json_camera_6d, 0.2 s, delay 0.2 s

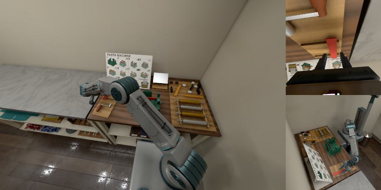R -319 -23 823, 17 3 98, -97 -20 17, 44. Base. Camera 657, 0 -66 -75
{"arm": {"position": [-0.319, -0.023, 0.823], "rotation": [-0.199, 0.980, 0.005, -0.965, -0.197, 0.173], "gripper": 0.044}, "base": [0.000, 0.000, 0.000]}

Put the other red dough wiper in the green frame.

{"arm": {"position": [-0.314, -0.021, 0.850], "rotation": [-0.199, 0.980, -0.003, -0.965, -0.196, 0.175], "gripper": 0.044}, "base": [0.000, 0.000, 0.000]}
